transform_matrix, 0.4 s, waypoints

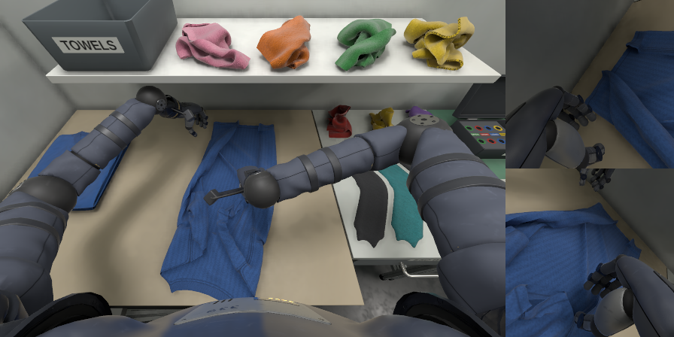R 410 19 69, 0 0 -100, 98 22 0, 34, tips 15 22 125, 21 71 125, 4 72 125, -12 72 121, -28 74 109. L 664 199 92, 5 -2 -100, -87 48 -5, 34, tips 15 -22 124, 21 -71 126, 5 -72 125, -13 -72 122, -28 -74 109. Base. Head 0 54. Camera 123 0 597, 58 0 -81, 0 -100 0
right matrix: -0.217 0.976 0.000 0.410 0.976 0.217 0.002 0.019 0.002 0.000 -1.000 0.069; gripper: 0.034; thumb: 0.015 0.022 0.125; index: 0.021 0.071 0.125; middle: 0.004 0.072 0.125; ring: -0.012 0.072 0.121; little: -0.028 0.074 0.109
left matrix: -0.483 -0.874 0.047 0.664 -0.875 0.483 -0.023 0.199 -0.003 -0.052 -0.999 0.092; gripper: 0.034; thumb: 0.015 -0.022 0.124; index: 0.021 -0.071 0.126; middle: 0.005 -0.072 0.125; ring: -0.013 -0.072 0.122; little: -0.028 -0.074 0.109
base: 0.000 0.000 0.000
head: -0.001 0.950

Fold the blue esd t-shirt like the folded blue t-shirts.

right matrix: -0.148 0.989 0.000 0.407 0.989 0.148 -0.006 0.022 -0.006 -0.001 -1.000 0.068; thumb: 0.015 0.022 0.124; index: 0.020 0.071 0.126; middle: 0.004 0.071 0.126; ring: -0.013 0.072 0.122
left matrix: -0.483 -0.874 0.047 0.664 -0.875 0.483 -0.023 0.199 -0.003 -0.052 -0.999 0.093; gripper: 0.035
